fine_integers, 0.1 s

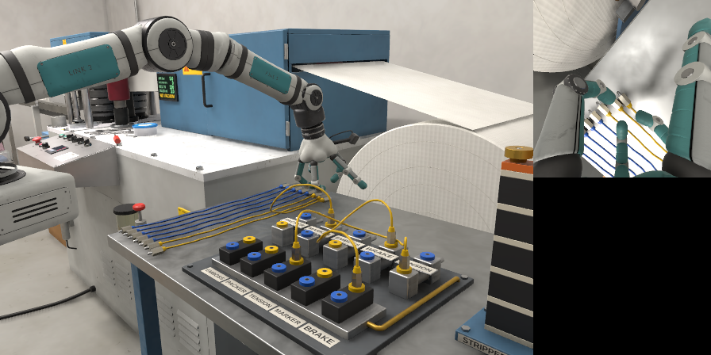R 802 -276 844, 22 -12 -97, -85 46 -26, 41, tips 0 -28 133, 113 -36 130, 17 23 132, -17 23 132, -111 -36 131. Base. Camera -289 -756 1189, 82 50 -26, 51 -86 -3
80226,-27574,84436,-15254,25748,-3366,4073,0,-2836,13262,11258,-3624,12954,1693,2268,13214,-1698,2280,13226,-11089,-3559,13112,0,0,0

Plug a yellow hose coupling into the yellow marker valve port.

80312,-27505,82734,-15189,25760,-3446,4055,0,-2785,13250,11258,-3617,12968,1666,2236,13283,-1624,2208,13258,-11352,-3658,12837,-14,20,0
